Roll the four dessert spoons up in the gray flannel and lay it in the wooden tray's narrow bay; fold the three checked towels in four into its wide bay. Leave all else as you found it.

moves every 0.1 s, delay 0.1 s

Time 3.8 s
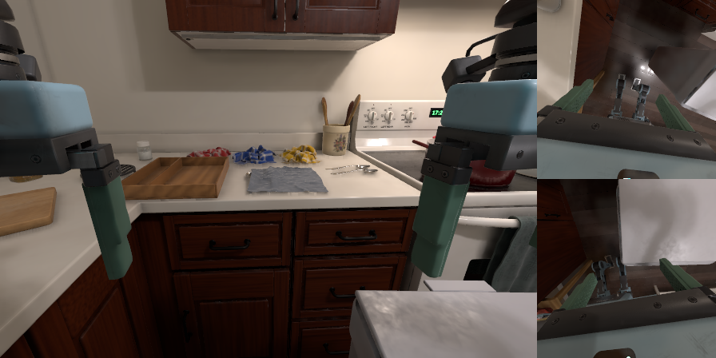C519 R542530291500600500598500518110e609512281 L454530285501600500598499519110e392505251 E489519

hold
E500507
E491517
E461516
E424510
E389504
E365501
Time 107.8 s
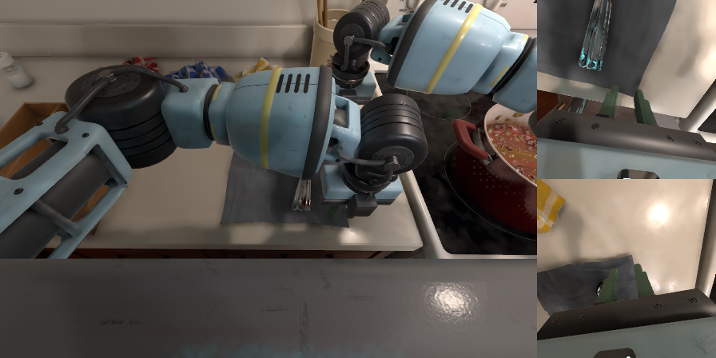C557 R536604356501600500600499500028e592543303 L532606299500600500600500500028e455550306 E500557

R497517501 L501513498
R499512500 L501510498
R500506500 L501505499
hold
hold
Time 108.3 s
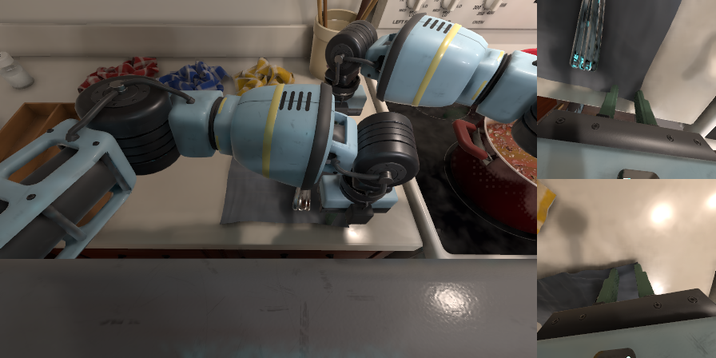C557 R534611356500600500600500500028e590547304 L532611299500600500600500500028e456552305 E500557

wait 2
R500502500 L500501500
R500503500 L500503500
R500503500 L500503500
R500502500 L500502501
R500503500 L500503501
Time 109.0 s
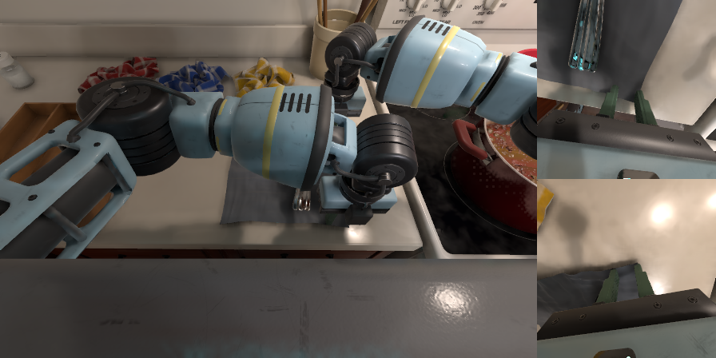C557 R534612356500600500600500500028e590547304 L533612299500600500600500500028e456553305 E500557

R500503500500500501496 L499503500500500500496
R499503500
R498503500500500500492 L498503500499500500492
R498503500 L497502501
R498503500500500500496 L497502501500500500496
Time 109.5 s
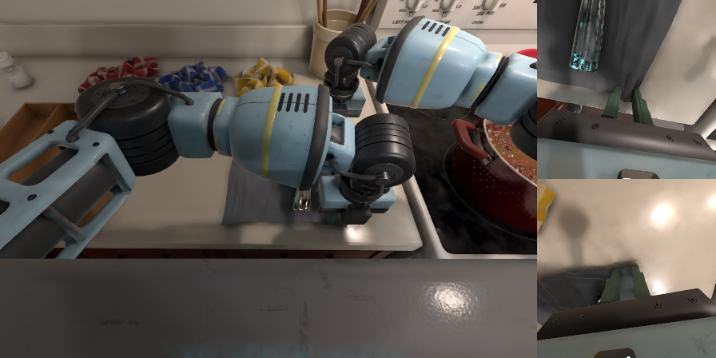C557 R534612356500600500600500500020e590547304 L532612299501600500600499500020e456553306 E500557

R497503500 L497503501
R497502500500500500496 L498502500500500501496
L497502500
R498502500499499500497 L497502500500500500497
R497502500
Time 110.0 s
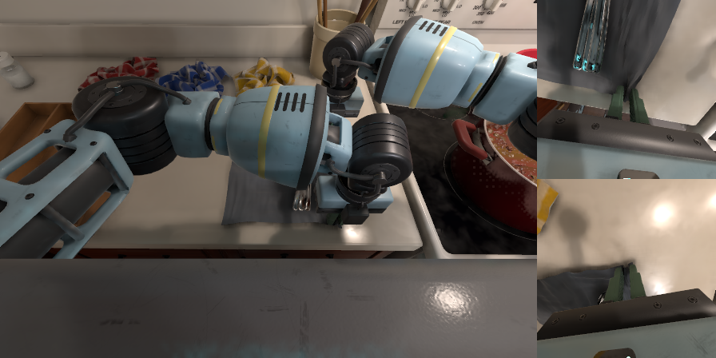C557 R533612356500600500600500500008e589547304 L531612299500600500600500500009e455553306 E500557

R497503500500500500497 L498503500500500500497
R498503500 L497503500
R498503500 L497502501
R498503500 L497503501
R498502500
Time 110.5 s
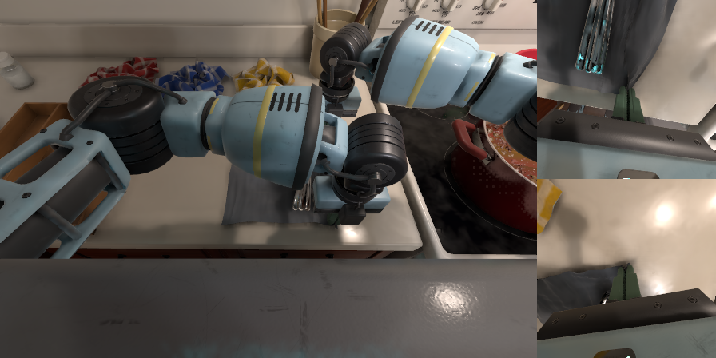C557 R532612356500600500600500500002e588547304 L530612299501600500600499500002e453553306 E500557

hold
R499503500 L498502500
R500503500
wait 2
R500500500 L499500501
R499497500 L499498501
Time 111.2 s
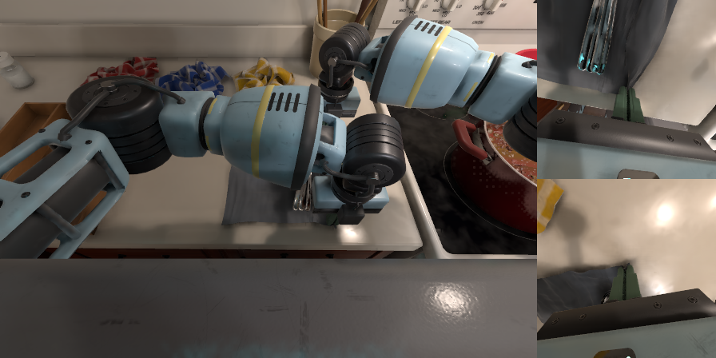C557 R531612356500600500600500500002e588547304 L530612299501600500600499500002e453553306 E500557

R499493501 L499494501
R498490501 L498491500
R496489500500500498500 L497491500500500497500
R495490500500500496500 L496492500500500495500
R494491500500500496500 L494493500500500494500
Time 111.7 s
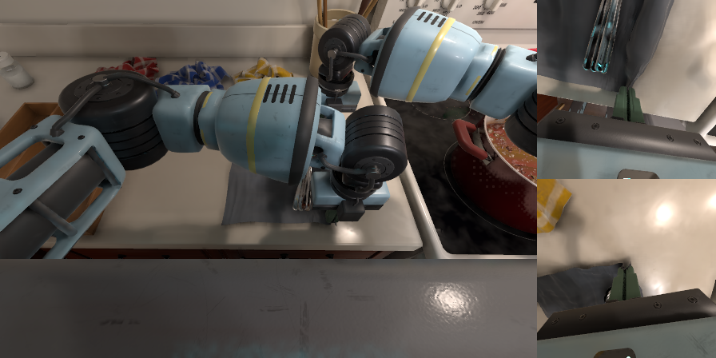C557 R530608356501600500600499500002e587545305 L529608299502600500600498500002e451551307 E500557

R493492500500500495500 L494494500500500493500
R493493500500500495500 L494495500500500492500
R492494500500500495500 L493496500500500493500
R491495500500500495500 L493497500499500493500
R490497500500500495500 L493498500499500492500
